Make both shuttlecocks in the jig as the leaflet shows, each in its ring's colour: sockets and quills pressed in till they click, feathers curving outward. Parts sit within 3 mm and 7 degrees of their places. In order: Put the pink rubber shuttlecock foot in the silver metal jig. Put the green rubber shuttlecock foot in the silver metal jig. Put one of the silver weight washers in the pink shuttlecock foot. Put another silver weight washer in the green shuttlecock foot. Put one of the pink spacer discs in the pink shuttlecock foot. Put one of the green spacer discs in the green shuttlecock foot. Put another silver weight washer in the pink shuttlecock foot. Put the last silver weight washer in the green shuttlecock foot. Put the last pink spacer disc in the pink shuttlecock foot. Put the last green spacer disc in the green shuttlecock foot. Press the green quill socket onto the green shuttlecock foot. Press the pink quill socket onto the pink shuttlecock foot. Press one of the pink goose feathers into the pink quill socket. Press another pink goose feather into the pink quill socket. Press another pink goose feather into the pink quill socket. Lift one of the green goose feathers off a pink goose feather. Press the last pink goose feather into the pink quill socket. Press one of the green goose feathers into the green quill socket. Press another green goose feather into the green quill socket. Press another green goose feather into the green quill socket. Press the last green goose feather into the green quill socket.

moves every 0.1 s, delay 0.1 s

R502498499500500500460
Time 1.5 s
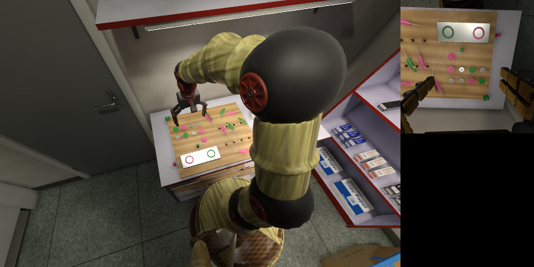C559 R487656366500600500407500464132e527531286

R506499500500501501460
R514501502501502501460
R529504505503504502500
R545507508505507503500
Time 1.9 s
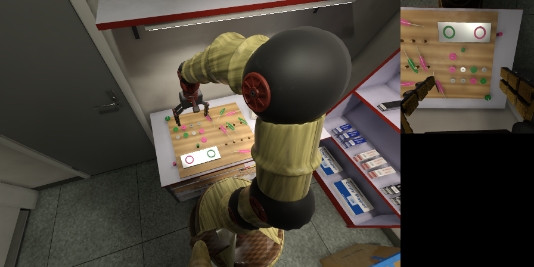C559 R492657367499600502406499467131e529531285

R556508510506509503500
R560509510507509503460
R558509510507509502460
R555509510507509501460
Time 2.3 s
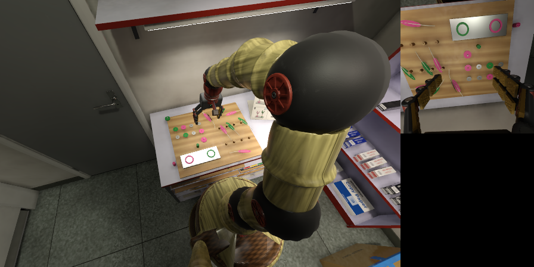C559 R515662371494599510402496479100e535531282

R553508511507509500460
R553509510507509499460
R555509510508509498460
R558508510508510498460
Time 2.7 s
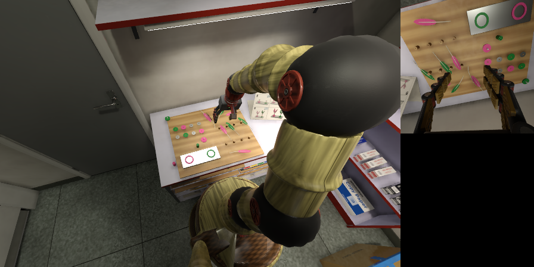C559 R536666376495598520400496491064e539531281

R557508509507510498460
R551507509507509497464
R539506507505507497500
R525503504503505498500
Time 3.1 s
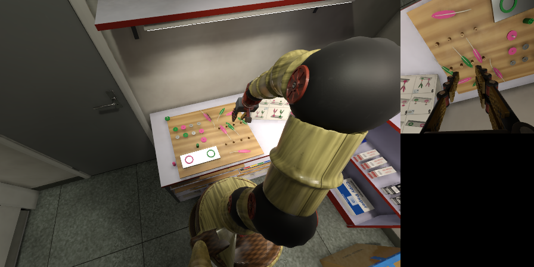C559 R556669380499596529400498503027e542533284

R513501502502503498500
R505499500
hold
hold
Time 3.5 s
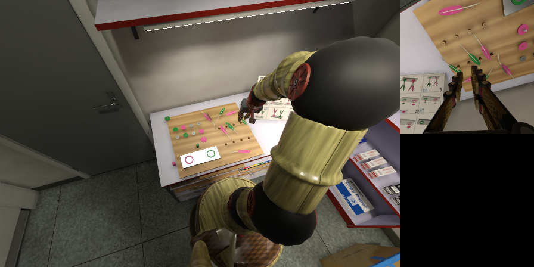C559 R560670381501595531400500506019e543533284

hold
hold
hold
R500497498
hold
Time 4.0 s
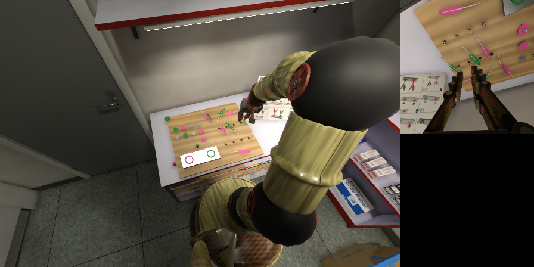C559 R560670380502595531400500506019e543533284

hold
hold
R499499499
R492503498499500501500
R482509497497500502500
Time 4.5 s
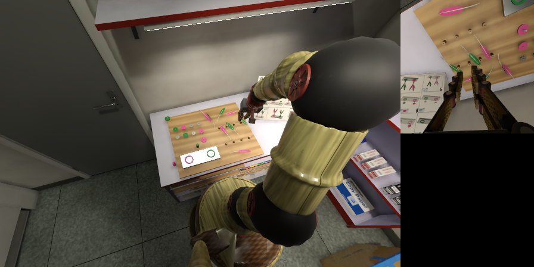C559 R559670380502595531400500506019e543533284

R467518495495499502500
R455525494493499503500
R447529493491500503500
R445530492491500502500
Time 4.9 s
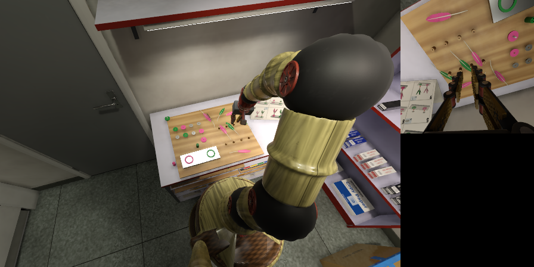C559 R545678379499597523400497505019e540535293

R447529492491499501500
R450527492492499501500
R451526493492500501500
R452528492492500500500
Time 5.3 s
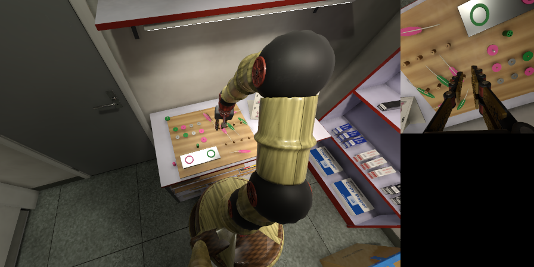C559 R524690376498599510400498505019e532541305

R457529493493500500500
R465529495495500500500
R478525496497500500500
R489520497
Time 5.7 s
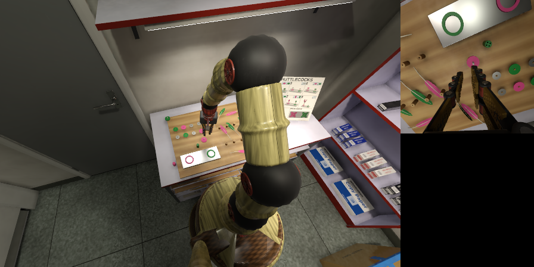C559 R508703374500600501400500506019e523548316

R497513498
R500508499500500501500
R501503500
hold
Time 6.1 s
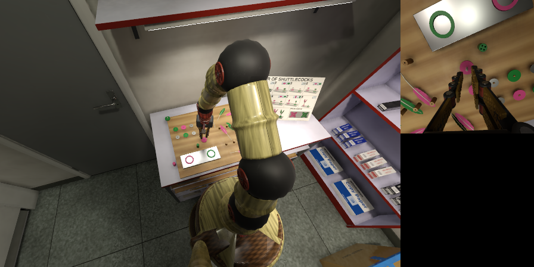C559 R506708373500600500400500506019e522551319

hold
hold
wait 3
R502499499
hold
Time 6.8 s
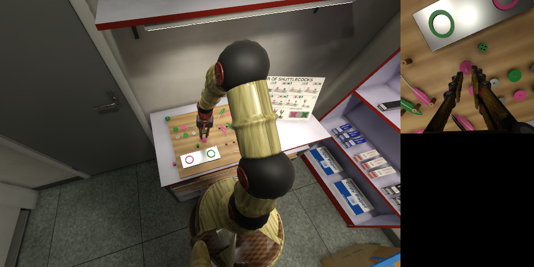C559 R506708374500600500400500506019e522551319

hold
hold
R500502500
R500507500
R501512499
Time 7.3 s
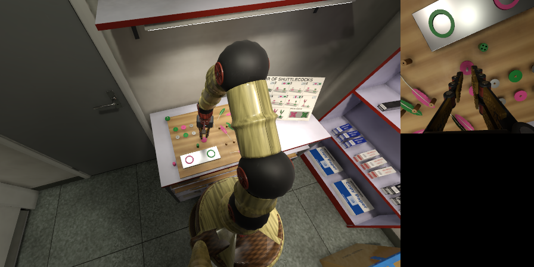C559 R506710374500600500400500506019e521552320

R501513499
R501510499
R501505499
R501501499
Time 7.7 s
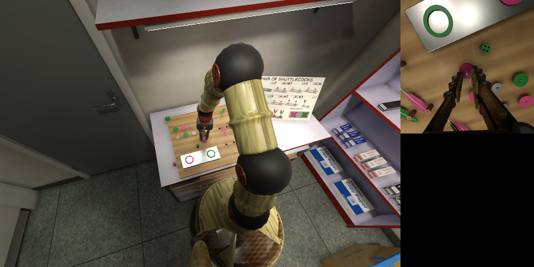C559 R506715373500600500400500506018e521555323

hold
hold
R500499500500500500481
hold
hold
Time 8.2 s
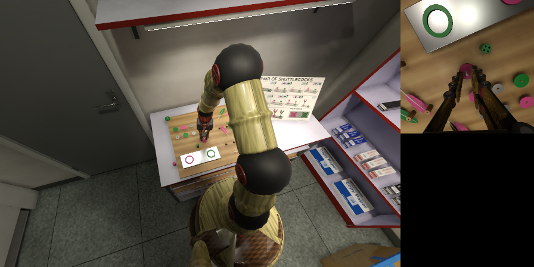C559 R506715373500600500400500506019e520555323

hold
R501498499
hold
hold
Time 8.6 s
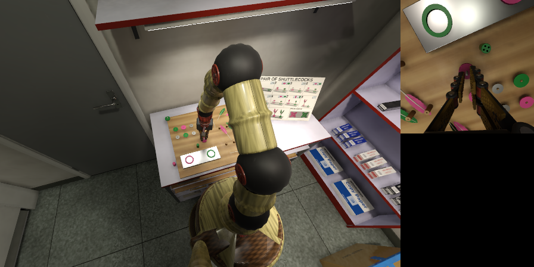C559 R506715373500600500400500506006e521555323

hold
hold
hold
hold
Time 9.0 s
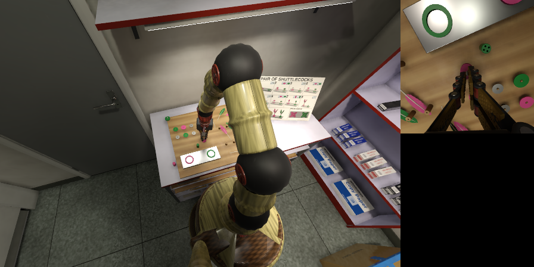C559 R506715373500600500400500506004e521555323

hold
R501497499
R501495499
R500489498
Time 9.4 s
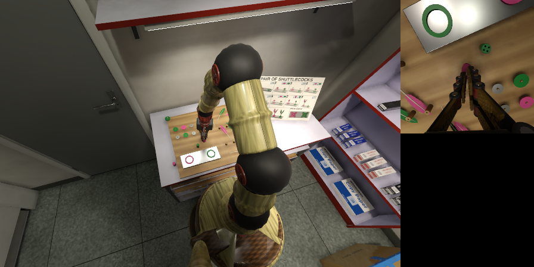C559 R506715373500600500400500506002e521555322

R498481495
R494472488
R487464478
R481464469
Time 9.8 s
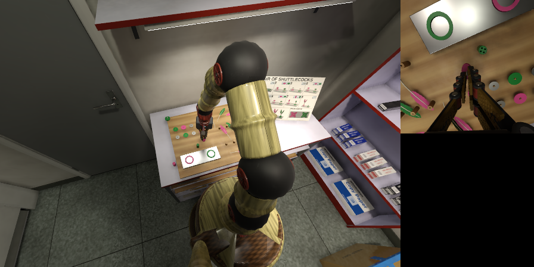C559 R504707370500600501400500506002e521548313

R477470462
R475482458
R473494456
R474507456
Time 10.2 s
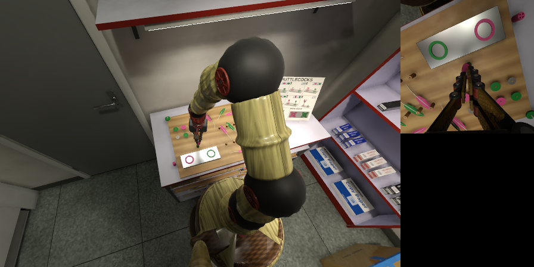C559 R494696356501600501400501506002e519541300

R475518459
R480524466
R487525476
R494521486
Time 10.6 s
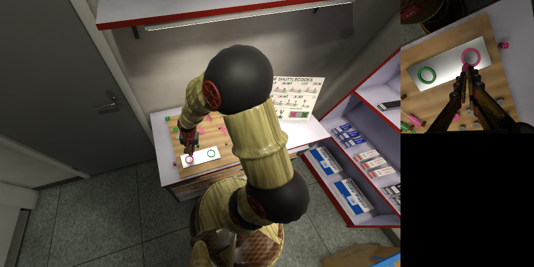C559 R485704341501600501400501506002e512544299

R498513494
R500506498
R501501499
hold
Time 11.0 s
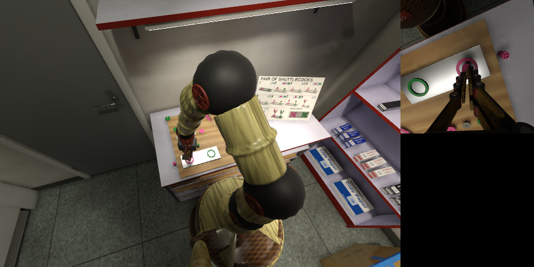C559 R483709338500600500400500506002e510546301

hold
R501499499
R501499498
R501500498
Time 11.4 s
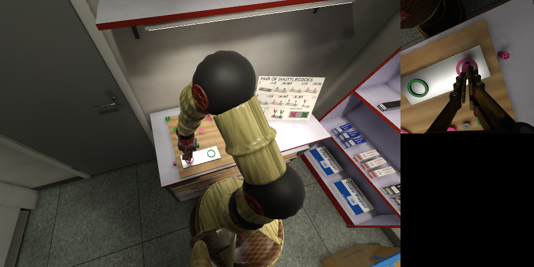C559 R483709338500600500400500506002e510546301

R501502498
R501503499
R501503499
R501503500
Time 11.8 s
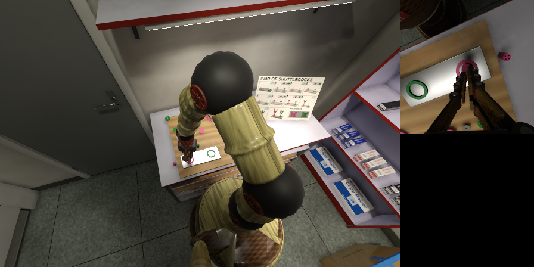C559 R483711338500600500400500506002e509547302

R501503499
R501502499
R501498499
hold
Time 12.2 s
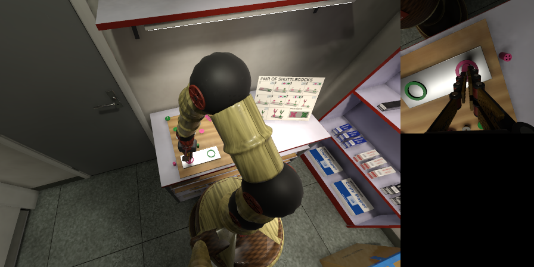C559 R483712338500600500400500506002e509547302

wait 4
R502499500500500500510
hold
hold
hold
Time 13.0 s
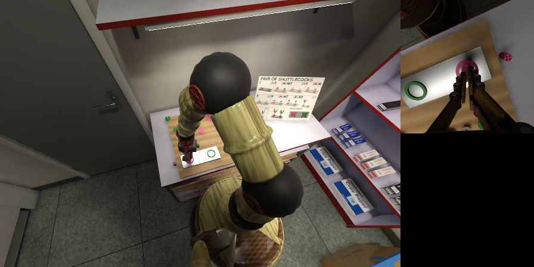C559 R484712338500600500400500506004e509547303

hold
hold
R501498499
R501494499
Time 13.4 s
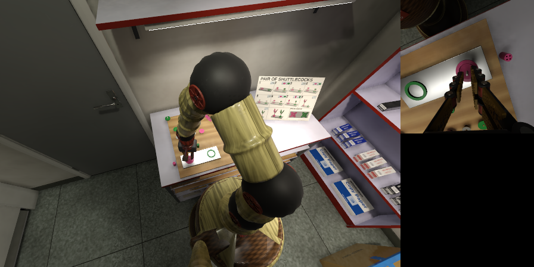C559 R484712338500600500400500506016e509547302

R500489500500500501503
R497483508
R492481517500500500500
R483484534
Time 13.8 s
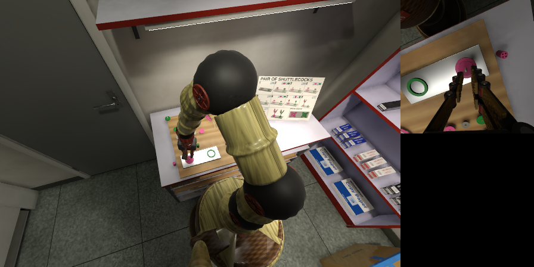C559 R482706341499600500400499506019e511545301

R475490548
R470494557
R470496557
R472496554
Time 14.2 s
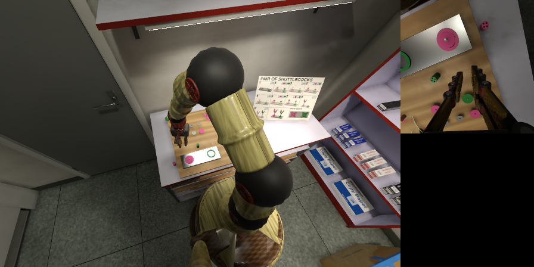C559 R470704362500600499400500505019e505550310

R474495552
R475495549
R475495547
R474496549
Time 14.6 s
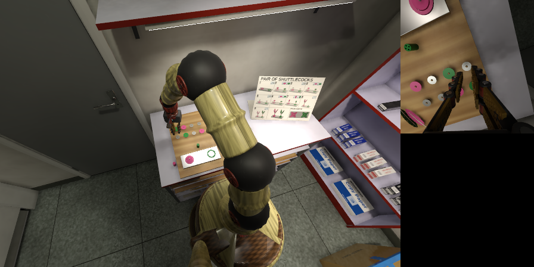C559 R459702382500600499400500506019e500558321

R472496553
R471496556
R471497556
R475500550
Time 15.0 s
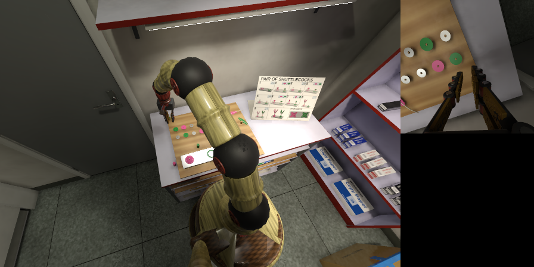C559 R448701405500600499400501505019e493570333

R479505541
R486510527
R493512515
R498511506
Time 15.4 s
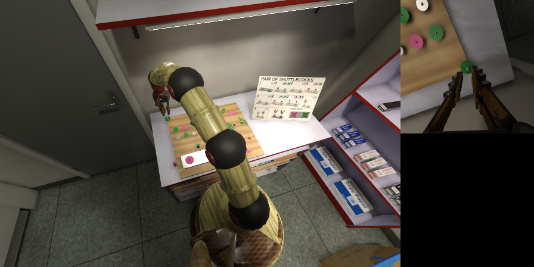C559 R441706417501600499400501505019e489582340

R501507501
R501503499
hold
hold
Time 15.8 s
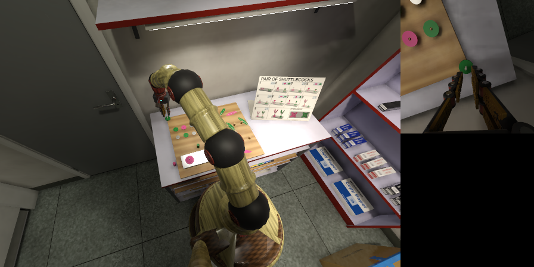C559 R441708418500600500400500506019e489584341

hold
R502503499
R503508498
R503513497
R503513497
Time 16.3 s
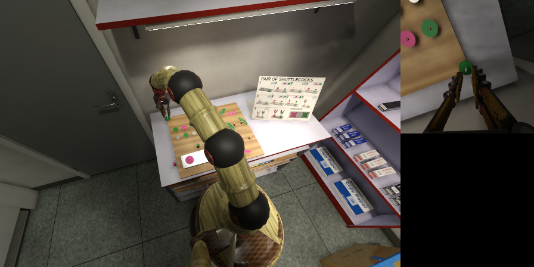C559 R441711418500600500400500506019e488585342

R502510497
R502505498501500500481
R501501499
hold
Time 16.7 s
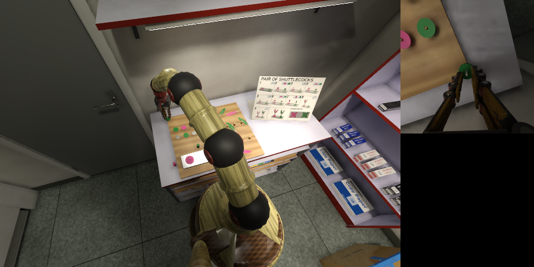C559 R441715417500600501400500506019e488587342

hold
hold
hold
hold
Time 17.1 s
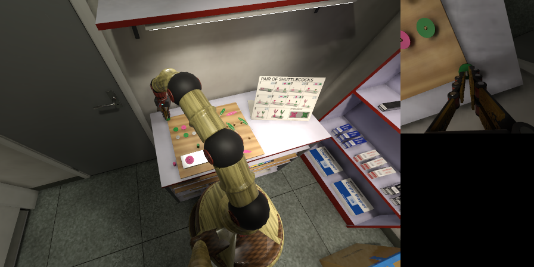C559 R441715417500600501400500506005e488587342

hold
hold
hold
hold
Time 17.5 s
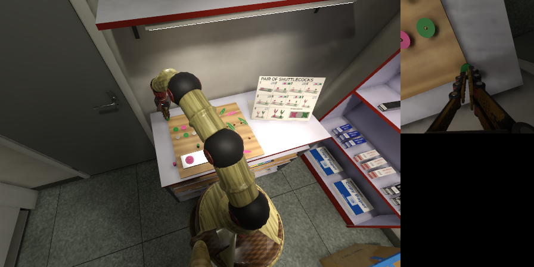C559 R441715417500600501400500506003e488587342

R502495499
R502492499
R505487496
R510485491
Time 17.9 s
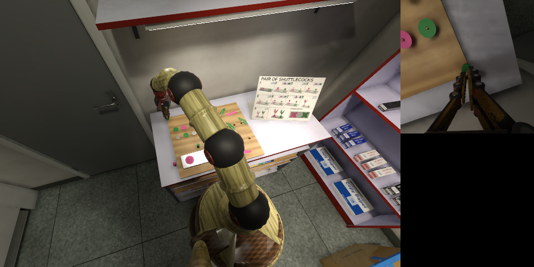C559 R442713416500600501400500506002e489585341

R522483481
R533484471
R542486462499500500500
R546488458
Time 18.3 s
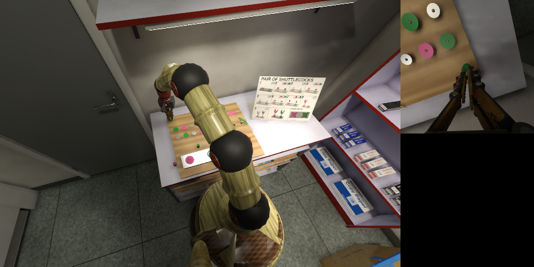C559 R453707406499600501400499506002e496572334

R549490456
R550492455
R546494457
R543495461
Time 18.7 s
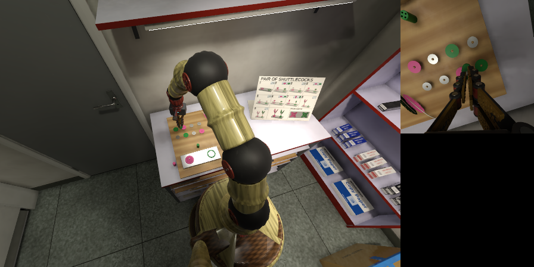C559 R472704389499600501400499506002e506558324

R542496462
R543496461
R547497458
R549497456
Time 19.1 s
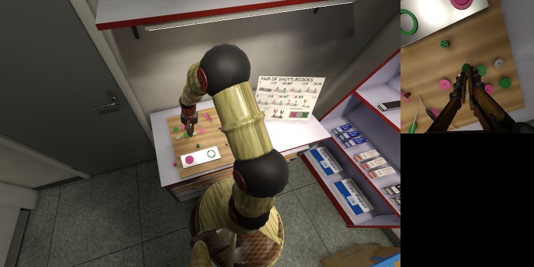C559 R489703373499600501400499506002e515550315

R550499455
R548501457
R544505460
R539507465
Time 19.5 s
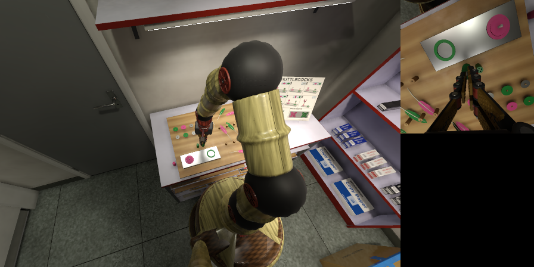C559 R508705356499600501400499506002e524545306

R529509474
R519510483
R509509492
R503505498
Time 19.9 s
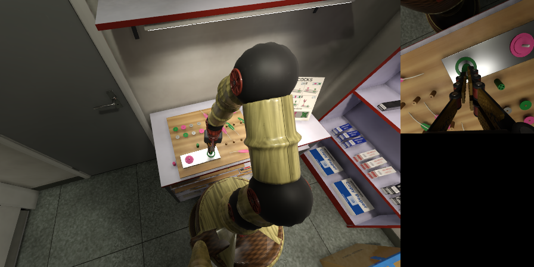C559 R516709348500600500400500505002e527545305

R501502500
hold
hold
hold
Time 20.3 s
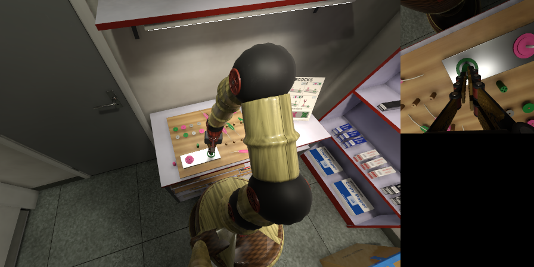C559 R517710348500600500400500505002e527545306

R501499499
R500499497
R500501497
R501503498
